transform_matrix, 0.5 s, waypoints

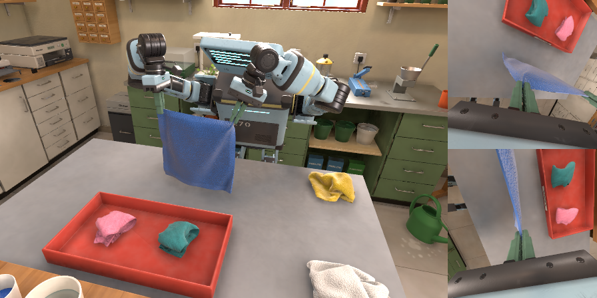R 535 -271 1115, 11 9 -99, 99 0 11, 3. L 541 -13 1115, 7 -36 -93, 8 -93 37, 4. Base. Camera 1348 124 1476, -85 -18 -50, -22 98 2
right matrix: -0.005 0.994 0.111 0.535 0.996 -0.005 0.088 -0.271 0.088 0.112 -0.990 1.115; gripper: 0.003
left matrix: 0.995 0.078 0.069 0.541 0.098 -0.926 -0.364 -0.013 0.035 0.368 -0.929 1.115; gripper: 0.004
base: 0.000 0.000 0.000

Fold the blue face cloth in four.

right matrix: -0.007 0.994 0.112 0.535 0.996 -0.003 0.087 -0.271 0.087 0.112 -0.990 1.115; gripper: 0.002
left matrix: 0.995 0.077 0.070 0.541 0.097 -0.926 -0.365 -0.013 0.037 0.370 -0.928 1.115; gripper: 0.001
